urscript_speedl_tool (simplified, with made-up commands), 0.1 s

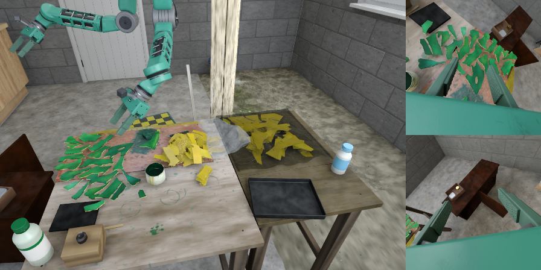R -886 363 1188, -53 56 -64, -77 1 64, 104. L -310 493 731, -64 69 -33, -54 -10 83, 61. Base. Camera 634, 0 58 81, 100 0 0

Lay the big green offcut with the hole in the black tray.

right: speedl(in_tool([0.000, 0.000, 0.000, 0.00, 0.00, 0.00]), a=5)
right: rq_move(0)
left: speedl(in_tool([-0.126, 0.111, 0.154, 0.13, -0.15, 0.17]), a=5)
left: rq_move(106)
set_base([0.000, 0.000, 0.00])
